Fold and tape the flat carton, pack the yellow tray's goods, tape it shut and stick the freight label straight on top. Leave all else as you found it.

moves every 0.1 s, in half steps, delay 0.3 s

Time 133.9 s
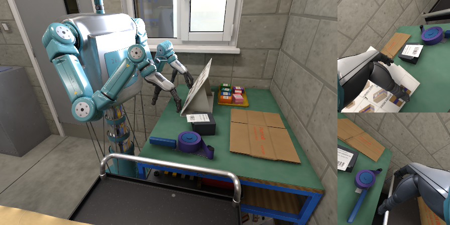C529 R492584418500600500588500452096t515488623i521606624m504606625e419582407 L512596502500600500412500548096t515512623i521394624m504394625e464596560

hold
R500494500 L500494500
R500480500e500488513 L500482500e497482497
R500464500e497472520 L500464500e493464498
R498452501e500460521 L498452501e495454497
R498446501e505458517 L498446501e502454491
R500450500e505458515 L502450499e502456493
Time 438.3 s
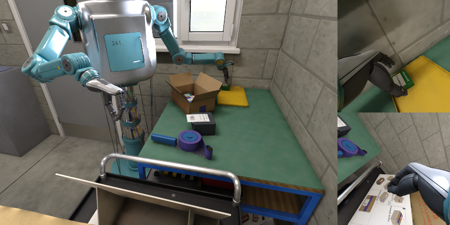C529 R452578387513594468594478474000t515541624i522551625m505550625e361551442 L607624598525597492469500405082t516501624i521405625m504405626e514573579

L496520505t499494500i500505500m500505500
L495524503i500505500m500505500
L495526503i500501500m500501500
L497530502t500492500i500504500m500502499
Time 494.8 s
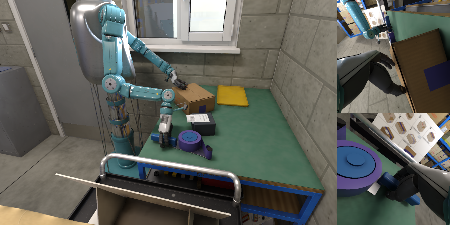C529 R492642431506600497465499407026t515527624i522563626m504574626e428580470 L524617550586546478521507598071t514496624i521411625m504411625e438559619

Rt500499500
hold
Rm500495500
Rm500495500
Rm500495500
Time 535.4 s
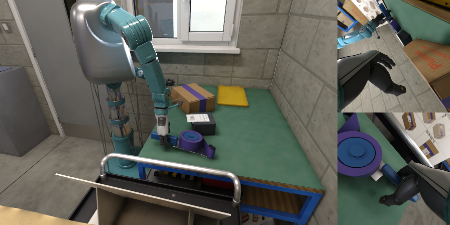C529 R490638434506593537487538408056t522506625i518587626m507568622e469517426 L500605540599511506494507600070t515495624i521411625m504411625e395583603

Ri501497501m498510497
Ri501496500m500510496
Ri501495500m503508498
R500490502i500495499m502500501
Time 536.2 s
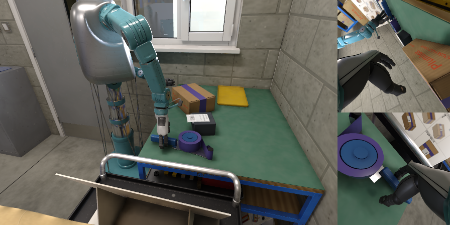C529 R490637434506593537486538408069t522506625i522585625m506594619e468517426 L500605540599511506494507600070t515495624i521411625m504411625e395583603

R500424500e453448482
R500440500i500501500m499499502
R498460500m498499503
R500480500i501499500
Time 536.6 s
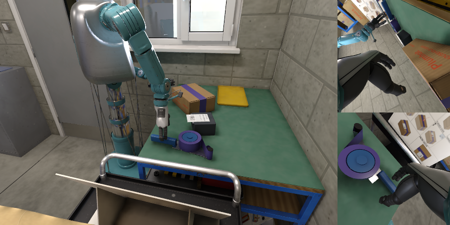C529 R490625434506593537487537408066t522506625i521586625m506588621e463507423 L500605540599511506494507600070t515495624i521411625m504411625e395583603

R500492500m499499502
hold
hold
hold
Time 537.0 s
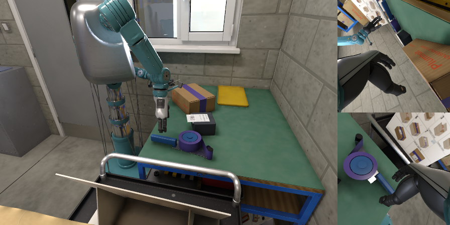C529 R490616434506593537487537408067t522506625i521587625m505587624e456501421 L500605540599511506494507600070t515495624i521411625m504411625e395583603

hold
hold
R500502500
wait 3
Rt497500500i500501500m500501500
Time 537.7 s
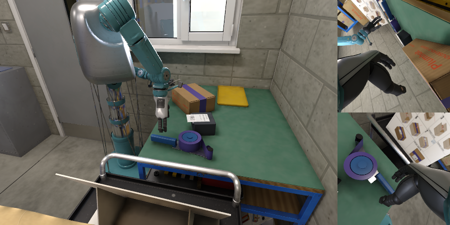C529 R490616434506593537487538408066t522506625i521587626m504587625e456501421 L500605540599511506494507600070t515495624i521411625m504411625e395583603

Rt495499500
Rt495495500i500505500m500506500
Rt496489500i500511500m500511500
Rt498487500i500513500m500515500
Ri500511499m500513500
Rt499492498m500509500
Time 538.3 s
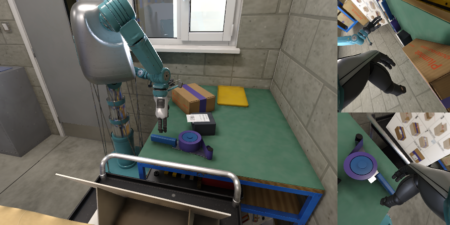C529 R490616434506593537487538408072t517503625i521590626m504590625e456501421 L500605540599511506494507600070t515495624i521411625m504411625e395583603

Ri500504499m500504500
hold
hold
R500500502
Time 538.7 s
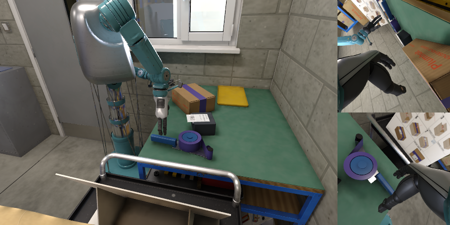C529 R490616434506593537487538408096t516490624i521603625m504606625e456501421 L500605540599511506494507600070t515495624i521411625m504411625e395583603

R502500504500498500500 L499500504 B500500498
R507500507 L499500506500498500500 B500499496
R509500509500498500500 L499500510 B501499494
R510500511500496500500 L498500512500496500500 B501499493
R512500514500496500500 L498500516500496500500 B501498491
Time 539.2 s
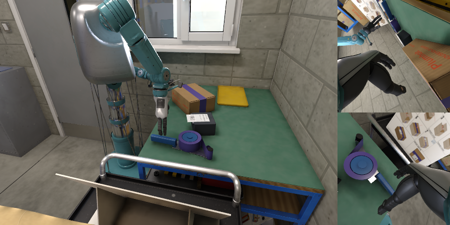C529 R490616434506593537487537408096t515488623i522606624m504606625e456501421 L500605540599511505494507600070t515495624i521411625m504411625e395583604

R515500520500496500500 L497500519500496500500 B501498488
R517502522502494500500 L495500521500494500500 B501498486
R520502523500492500500 L496500525500492500500 B501497485
R521500525500492500500 L495500529500492500500 B501497483
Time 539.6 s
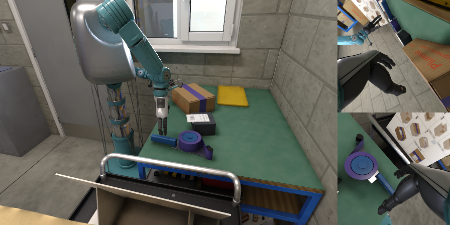C529 R490615434506593537487537408096t515488623i522606624m504606625e455502420 L500604540599511505494507600070t515495624i521411625m504411625e395583604

R523500528500492500500 L495500529500492500500 B502497482
R527500531500492500500 L494500532500492500500 B502497480
R528500535500492500500 L495502534500492500500 B502496479
R528500535500492500500 L494500534500490500500 B502496478
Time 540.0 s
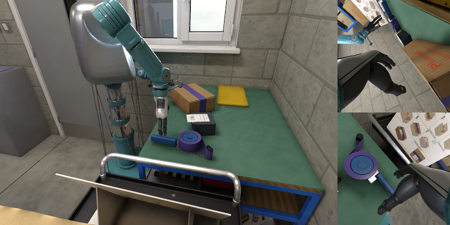C529 R490616434506593537487538408096t515488623i522606624m504606625e453504417 L500604540599511506494507600070t515495624i521411625m504411625e395583603

R529500534500490500500 L493500537500490500500 B502496478
R530500535500490500500 L493500537499490498500 B502496477
R531500537500490500500 L494500539499490498500 B502496477
R530500537500490500500 L495500537500490500500 B502496476
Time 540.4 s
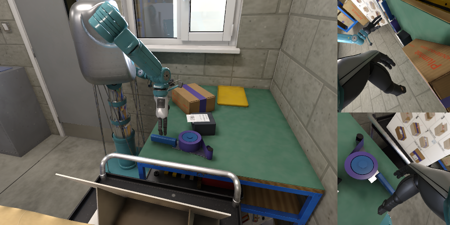C529 R491616434506593537487538408096t515488623i522606624m504606625e450508414 L500604540599511505494507600070t515495624i521411625m504411625e395584604

R531500536500490500500 L493500538500490500500 B502496476
R529500536500490500500 L492500539500490500500 B502496476
R530500536500490500500 L493500539500490500500 B502496477
R529500536500490500500 L493500537500490500500 B502496477
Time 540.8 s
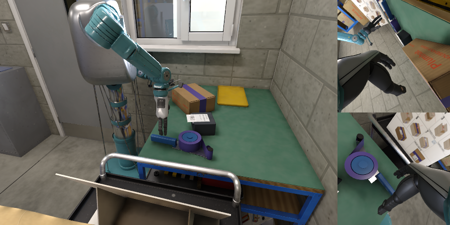C529 R491616434506593537487538408096t515488623i522606624m504606625e447512411 L500604540599511505494507600070t515495624i521411625m504411625e396583604

R530500536502492499500 L495500535500490500500 B502496478
R527500534502492499500 L495500535500490500500 B502496479
R527500532500492500500 L495500533500490500500 B502497480
R524500528500492500500 L495500531500492500500 B501497481
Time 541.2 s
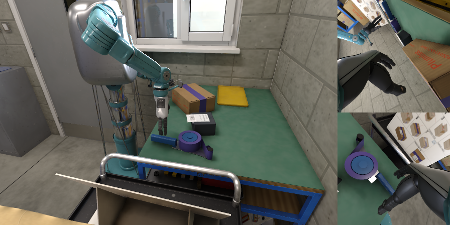C529 R491616434505593537487538408096t515488623i522606624m504606625e444516408 L500604540599511505494507600070t515495624i521411625m504411625e396583605

R522500527500492500500 L493500528500492500500 B501497483
R519500524500494500500 L495500525502492499500 B502497484
R518500522500494500500 L496500522500494500500 B502497486
R518500520500494500500 L500500521500494500500 B501498487
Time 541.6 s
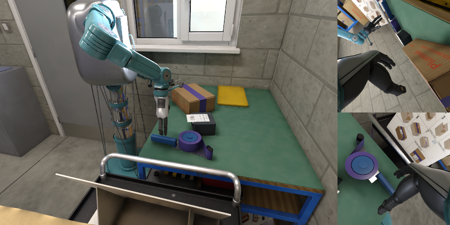C529 R491616434506592538487538408096t515488623i522606624m504606625e442520407 L500605541599511505494507600070t515495624i521411625m504411625e396582605

R514500517 L498502517 B501498489
R511500515499496498500 L496500514500496500500 B501499491
R509500508e514498504 L498500513 B500499493
R507500508500498500500 L500500507 B500499495
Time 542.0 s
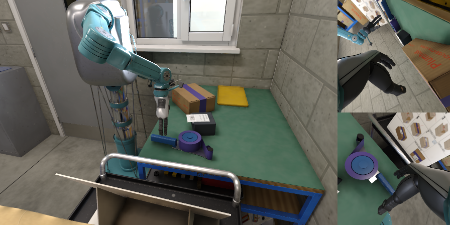C529 R491616434505593538487538408096t515488623i522606624m504606625e441523406 L501604540599511506493507600070t515495624i521411625m504411625e397581605

L499500505
hold
L500500500
hold
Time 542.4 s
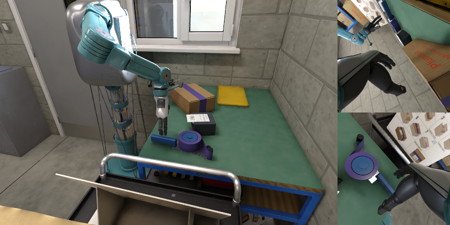C529 R491616434506593537487538408096t515488623i522606624m504606625e440523405 L500605540599511505494507600070t515495624i521411625m504411625e397581605

R500500500
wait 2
R503496510501504497500t500505501i500495501m500495500
R509492520502508496500t500510501i500490501m500490500
R518486538505514492500t500512501i500488501m500488500
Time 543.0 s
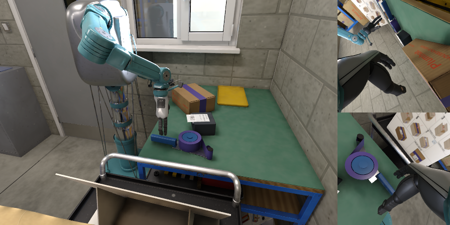C529 R491616435506593537487538408096t515488623i522606624m504606625e441523405 L500604541599511505494507600070t515495624i521411625m504411625e397581606

R525482555507522489500t500513500i500488500m500488500
R529480564508526486500t500513500i500489500m500488500
R530482566509526488500t500513500i500489500m500488500
R531488565509526488500t500514500i500489500m500488500
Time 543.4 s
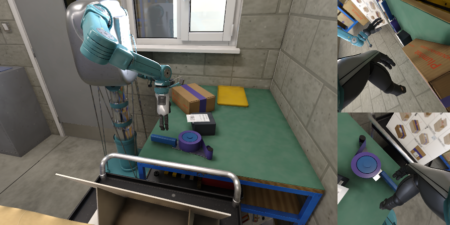C529 R494613440513591539482541410081t515499624i521594626m504595625e442524406 L500604540599511505494507600070t515495624i521411625m504411625e397581606

R532496562509528488500t500512500i500489500m500488500
R535504559509528488500t500510500i500488500m500488500
R534514554510528489500t500509500i500492500m500489500
R535522551510528489500t500503500i500494500m500494500
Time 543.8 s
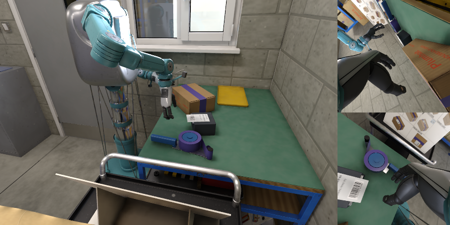C529 R501610454529587540469548418050t515515624i521580626m504580626e448527409 L500604541599511505494507600070t515495624i521411625m504411625e397581606

R533528548510528489500t500503500i500496500m500496500
R528532544510528489500t500499500i500498500m500499500
R526530540510528489500t500506499i500495499m500497499
R520526537510528489500t500502500i500499500m499500500
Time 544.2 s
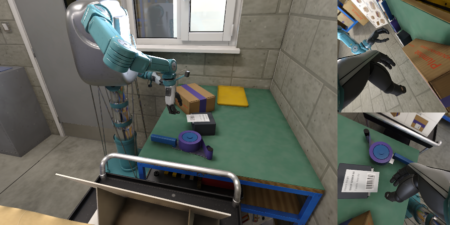C529 R509613466544581539457557430030t515523624i521569626m504568626e455533415 L500604541599511505494507600070t515495624i521411625m504411625e397581606

R514522536511528491500t500503499i500498499m500499499e513522522
R506518529511528491500t500500501i500502500m500501500
R501510525512528488500
R492506518512528488500
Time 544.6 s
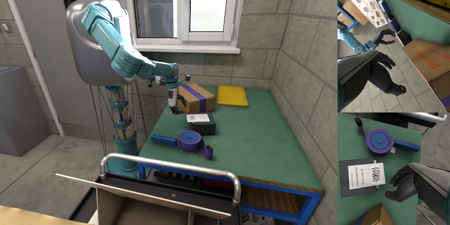C529 R514619474557575534448565444024t515527624i521566625m504567625e459541421 L500604541599511505494507600070t515495624i521411625m504411625e397581606

R488506512512526488500
R487504501512526488500
R487504489512526488500
R483504480511526487500
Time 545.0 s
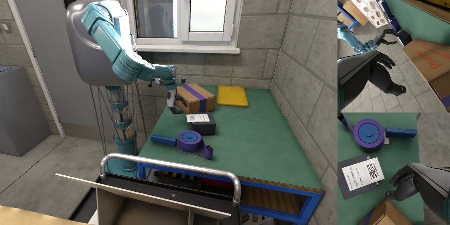C529 R514621478569567527444573461026t515527625i521567625m504567625e459544424 L500604541599511505494507600070t515495624i521411625m504411625e397581606

R483506471511528487500
R481506465511528487500
R480506458509526488500
R481506456508524486500
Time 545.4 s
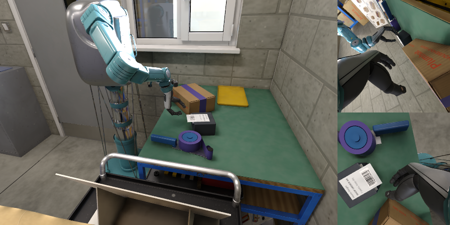C529 R511622475579559518445581478026t515527625i521567625m504567625e454546421 L500604541599511505494507600070t515495624i521411625m504411625e397581606

R480506458507524489500
R486504469507518491500
R492502479504512495500
R496502489502506496500
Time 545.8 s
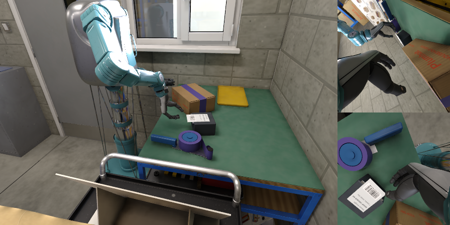C529 R508623466586550506450587494026t515527625i521567625m504567625e445546416 L500604541599511505494507600070t515495624i521411625m504411625e397581606

hold
hold
hold
R507502500
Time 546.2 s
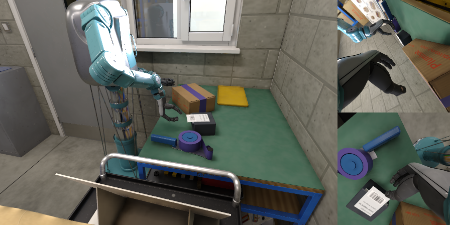C529 R506623462588547500453588500026t515527625i521567625m504567625e441545414 L500604541599511505494507600070t515495624i521411625m504411625e397581606

R516506500
R530510499
R537512499
R537510499e524504514
R534508499
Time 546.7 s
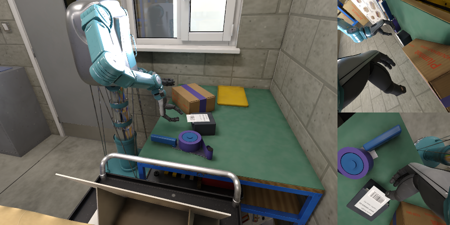C529 R508624462588547500453588500026t515527625i521567625m504567625e442545414 L500604541599511505494507600070t515495624i521411625m504411625e397581606

R531504501
R526502501
R521500499
R513502499
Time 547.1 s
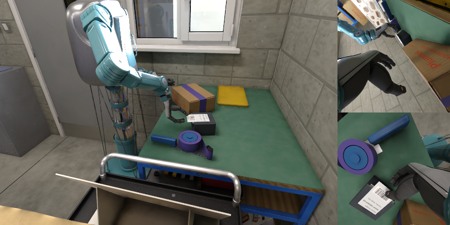C529 R515626462588547500453588500026t515527625i521567625m504567625e446546417 L500604541599511505494507600070t515495624i521411625m504411625e397581606

hold
hold
R500500500
hold
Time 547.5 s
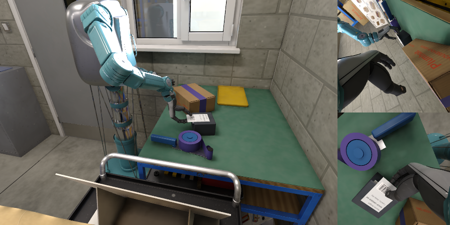C529 R520626462588547500453588500026t515527625i521567625m504567625e448547419 L500604541599511505494507600070t515495624i521411625m504411625e397581606

Rt500505499i500498500m500498500
Rt500507499i500496500m500496500
Ri500496500m500495500
Rt500504500i500496500m500495500
Rt500503500i500496500m500495500
Rt500503500i500496500m500495500
Rt500503500i500495500m500495500
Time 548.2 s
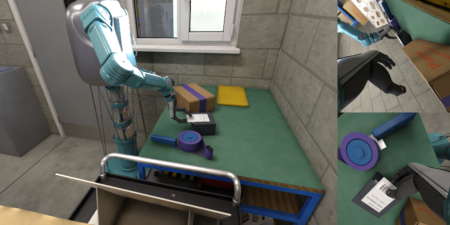C529 R520626462588547500453588500017t515532624i521564625m504564625e449547419 L500604541599511505494507600070t515495624i521411625m504411625e397581606

Rt500503500i500495500m500495500
Rt499503500i500495500m500495500
Rt499504500i500495500m500495500
Rt500504500i500495500m500496500
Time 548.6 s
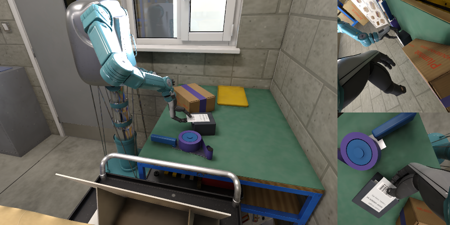C529 R520626462588547500453588500008t516536624i521559625m504558625e449547419 L500604541599511505494507600070t515495624i521411625m504411625e397581606

Rt500501500m500499500
Rt501513495i499492496m500496497
Rt503526487i498484491m500491494
Rt505536480i498479488m501488493
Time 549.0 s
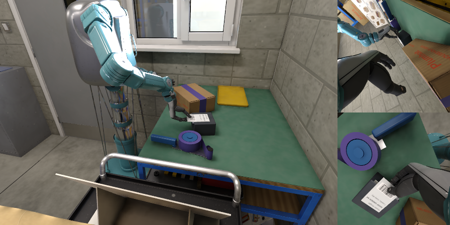C529 R520626462588547500453588500000t515539625i521553626m504553626e449547419 L500604541599511505494507600070t515495624i521411625m504411625e397581606

Rt505534481
Rm501488494
Ri498479488
Rt505532482
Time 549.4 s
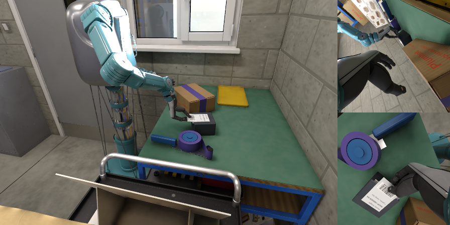C529 R520626462589547500453589500000t515541623i522551624m504552624e449547419 L500604541599511505494507600070t515495624i521411625m504411625e397581606

Rm499488493
hold
hold
R498500501
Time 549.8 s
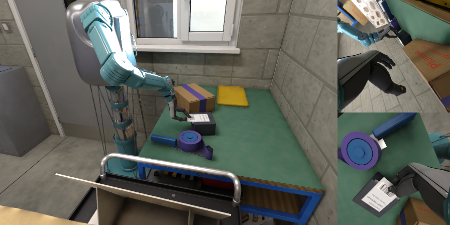C529 R520626462589546500454589500000t515542623i521551624m506552625e449547419 L500605541599511505494507600070t515495624i521411625m504411625e397581606

R496492500
R496484500
R493472500i498479489m497487492
R493462500
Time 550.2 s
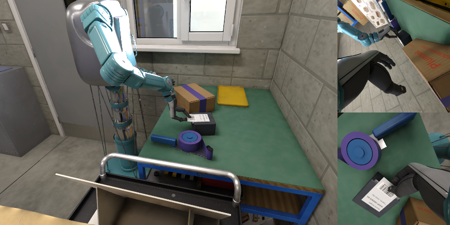C529 R520626462589546500454589500000t515542623i521551624m508551625e449547419 L500604541599511505494507600070t515495624i521411625m504411625e397581606

R488452500
R484446500t506532482m501489494
R479440501
R477440500
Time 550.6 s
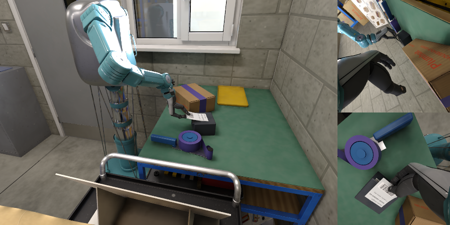C529 R519621462588547500453588500000t515542623i521551624m504551624e448545417 L500604541599511505494507600070t515495624i521411625m504411625e397581606

R479450501
R487464501
R493480500
hold
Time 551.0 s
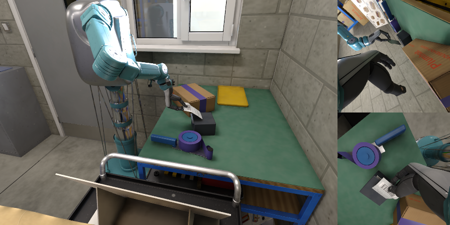C529 R514609462588547500453588500000t515542623i521551624m501551624e445539412 L500604541599511505494507600070t515495624i521411625m504411625e397581606

hold
hold
R501498506500494500500 L501496502501500502500t500493500i500506500m500506500
R503492512500488500500 L505492504501502506500t500488500i500512500m500511500
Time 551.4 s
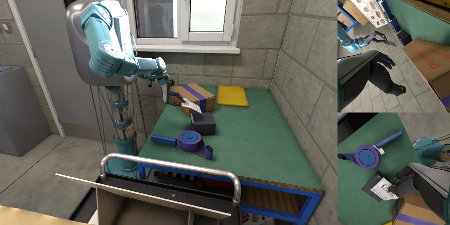C529 R512604462588547500453588500000t515542623i521551624m501551624e444536411 L500604541599511505494507600070t515495624i521411625m504411625e397581606

R505484520498480501500 L509486507504504511500t500487500i500512500m500512500
R506478526498470501500 L512480509506506515500t500489500i500512500m500512500
R508474533500466500500 L514476512507508517500t500501500i500501500m501500500
R509474534500464500500e512480497 L514476512506508518500t500496500i500504500m500501500
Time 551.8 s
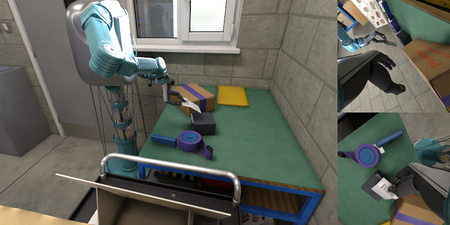C529 R513603463588547504453588498000t515542623i521551624m501551624e444536411 L501604541599513505494506600059t515490624i521417625m504416625e397581605

R510476536500462500500 L514478512506508518500t500498500i500504500m500504500
R511476535500462500500t505532482m504488493 L514478512506508518500t500496500m500505500
R511480535500462500500 L513480513506508518500t500496500m500505500e530506512
R511482535500462500500 L513484513504510519500t500495499i500503499m500501499e543506530
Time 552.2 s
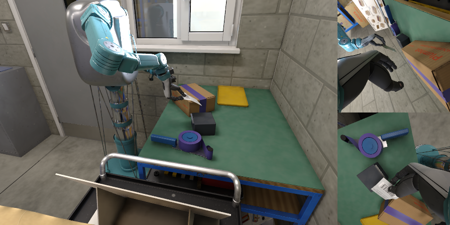C529 R514598470585547524455588487000t515542623i521551624m501551624e446533410 L503600543597524500499501600044t515483624i521425625m504423625e396581603

R511486538500462500500 L514488515504510519500t500499500i500501500m500501500e551504540
R511488538498464501500 L513490513504510519500t500498500i500502500m500501500e550502533
R511490535498464501500 L512490512504510519500t500494499i500505499m500503500
R511490535500462500500 L510492513504512519500t500499500i500501500m500501500
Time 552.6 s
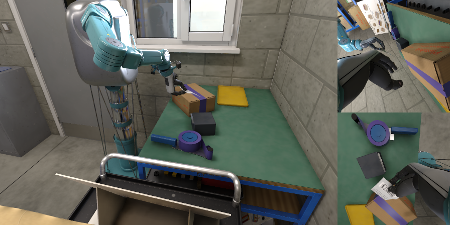C529 R516594478575547546460588475000t515542623i521551624m501551624e448531411 L506596545593537496506497600033t515477624i521430625m504429625e402582606

R512492537500462500500 L510494513503512517500t500502500i500497500
R512492540500462500500 L509494516502512515500i500496501
R512492537498464501500 L509494516500512516500
R512492537498464501500t504532482i498479488 L508494514500514516500
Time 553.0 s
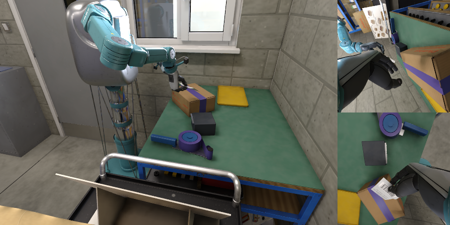C529 R518591487560548564468588464000t515542623i521551624m501551624e453531413 L508595548587549490514496599026t515473624i521434625m504431625e412582612

R513492539500462500500 L507494512502516515500
R513494539500462500500 L505494513502516515500
R513494539500464500500 L504496514500516516500
R512494540500464500500 L504498514499516514500
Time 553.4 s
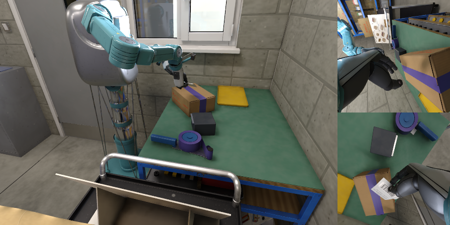C529 R519590496540549577478587456000t515542623i521551624m502551624e459531417 L509594551579559483523497597032t515477624i521430625m504430625e421580618

R512496540500462500500 L504500514498516513500
R513500539500462500500t504532482m504487492 L504504514498516513500
R513504539497464499500 L504506514500516512500
R513506541497464499500 L504510514500518512500
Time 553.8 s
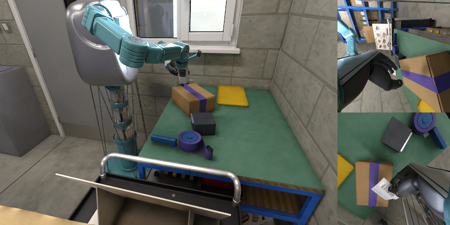C529 R521588504518549585491587452000t514542623i520551624m502551624e466532423 L510593553570567474535500594032t515477624i521430626m504430625e430577623

R513510541500464500500 L502512515500518512500e524492505
R514510540500464500500 L502514515499518510500
R513510539500464500500 L501514513499518510500
R511510538498468501500 L500516512499516510500
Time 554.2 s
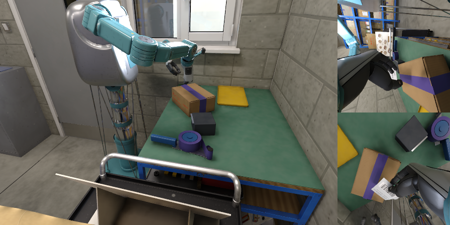C529 R523589513494550587504587450000t514542623i520551624m502551624e474533432 L510595556560572466546504589032t515477624i521430626m504430625e436574627

R507508528498476501500 L501512509500512507500
R506506518499484498500 L500508507500508504500
R502502508 L499502503499504503500
hold
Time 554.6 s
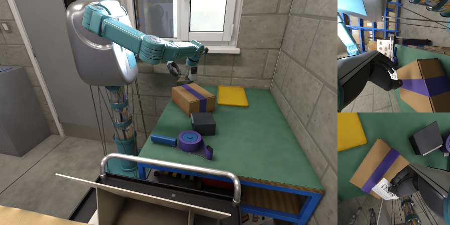C529 R525591521472549582516587453000t514542623i520551624m502551624e481535444 L510598559550576458556508582032t515477624i521430626m504430625e440573627

R500500500500500500500
hold
hold
R500512500500502500500
